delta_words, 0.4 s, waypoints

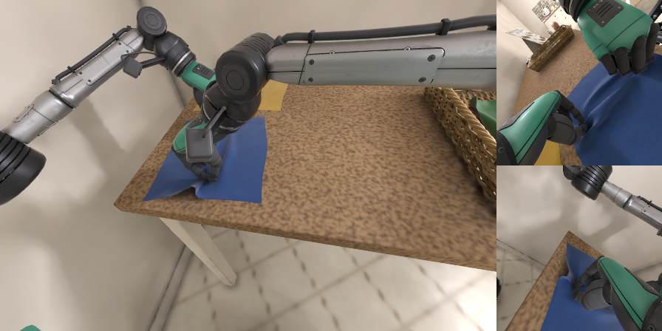R -116 281 240, -1 100 0, -95 -1 31, 0, tips 15 40 123, 16 55 124, 6 44 70, -10 41 62, -21 40 56. L -105 281 402, -1 100 1, -95 -1 31, 0, tips 15 -38 124, 17 -56 125, 7 -44 71, -10 -41 63, -21 -39 57. Base. Head 22 28. Camera 1095, -10 74 67, 99 14 0

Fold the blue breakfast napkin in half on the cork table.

R left 1 up 9 away 1 tipaway 0 open 20t500479502i499520502m500500503r500500503l500500502 L up 9 tipaway 0 open 20t500519501i499482501m500500502r500500503l500500502 B500500500 E500500
